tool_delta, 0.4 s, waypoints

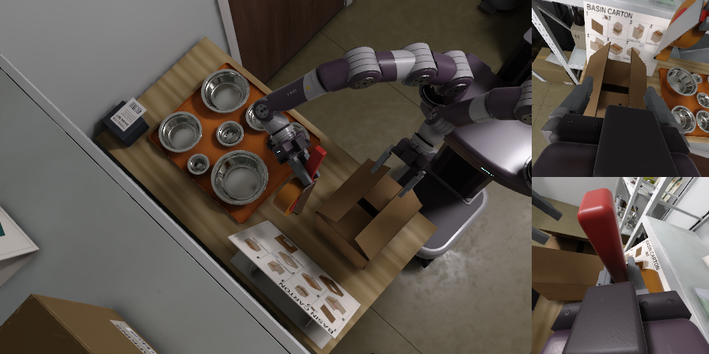R 28 1400 440, 52 34 -79, -62 -48 -62, 26. L 251 1464 445, -60 54 -59, -70 1 72, 94. Base. Camera 2649, -6 95 30, 100 7 0

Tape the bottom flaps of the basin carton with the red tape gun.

R499506545504500510474 L485499536501501499500 B500500500
